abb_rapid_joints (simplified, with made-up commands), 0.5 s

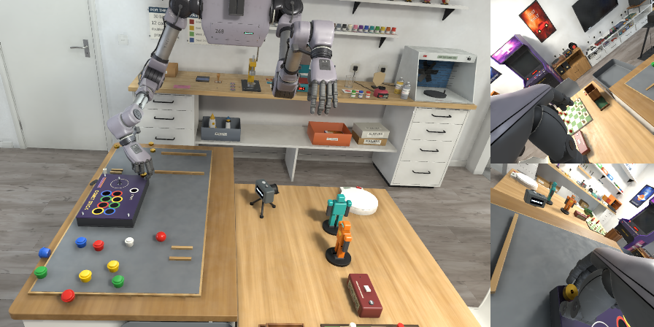R joints -4 24 85 57 -65 -68, 390 -345 950, 0 -2 -100, 56 83 -1, 30, tips 15 24 125, 22 69 126, 5 69 125, -11 40 66, -27 38 59. L joints 40 -3 105 -3 -108 -1, 589 255 1362, 0 0 -100, -100 0 0, 96, tips 15 12 123, 26 -105 124, 5 -106 125, -16 -106 122, -40 -102 103. Torso joints 747. Base. Camera 1650 3 1723, -87 5 -48, 1 100 7
T_ROB_R: MoveAbsJ [-3.6,23.7,84.9,57.5,-64.6,-68.4], v10, fine, tool0;
T_ROB_R: g_MoveTo 29.6;
T_ROB_R: Set_thumb [15.0,24.5,124.6];
T_ROB_R: Set_index [22.4,69.0,125.8];
T_ROB_R: Set_middle [5.0,69.2,125.5];
T_ROB_R: Set_ring [-11.3,40.3,65.8];
T_ROB_R: Set_little [-27.1,37.6,59.1];
T_ROB_L: MoveAbsJ [39.6,-3.0,105.1,-3.1,-107.6,-0.8], v10, fine, tool0;
T_ROB_L: g_MoveTo 96.0;
T_ROB_L: Set_thumb [15.0,12.0,123.1];
T_ROB_L: Set_index [25.9,-105.4,124.4];
T_ROB_L: Set_middle [5.0,-106.2,125.3];
T_ROB_L: Set_ring [-16.1,-106.3,121.7];
T_ROB_L: Set_little [-39.7,-102.0,103.2];
Set_torso [746.6];
Set_base [0.0,0.0,0.0];

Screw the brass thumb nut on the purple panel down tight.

T_ROB_R: MoveAbsJ [19.3,16.5,57.6,44.6,-101.4,-128.2], v300, fine, tool0;
T_ROB_R: Set_thumb [14.9,24.6,124.6];
T_ROB_R: Set_index [22.2,68.9,125.8];
T_ROB_R: Set_middle [5.0,68.5,125.3];
T_ROB_R: Set_ring [-11.4,40.3,65.9];
T_ROB_R: Set_little [-27.1,37.6,59.2];
T_ROB_L: MoveAbsJ [39.6,-2.9,105.1,-3.0,-107.7,-0.8], v10, fine, tool0;
Set_base [0.1,-0.1,0.0];
